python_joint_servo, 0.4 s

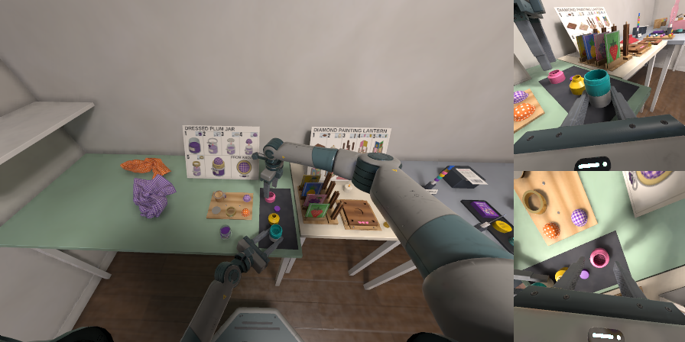R joints 72 16 -92 73 -105 79 1, 672 -61 72, 0 0 -100, 84 -53 0, 70. L joints -16 1 -24 108 -140 30 -48, 466 -74 19, 67 -67 -31, -71 -71 0, 50. Torso joints 802. Base. Camera 136 1 747, 70 1 -71, 1 -100 0
right.servo_j([1.260, 0.276, -1.598, 1.270, -1.829, 1.377, 0.017])
right.gripper.move(0.070)
left.servo_j([-0.281, 0.021, -0.418, 1.888, -2.447, 0.520, -0.841])
left.gripper.move(0.050)
torso.move(0.802)
base.move(0.000, 0.000, 0.000)

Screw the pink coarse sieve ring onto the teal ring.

right.servo_j([1.236, 0.267, -1.606, 1.242, -1.845, 1.352, 0.006])
left.gripper.move(0.041)
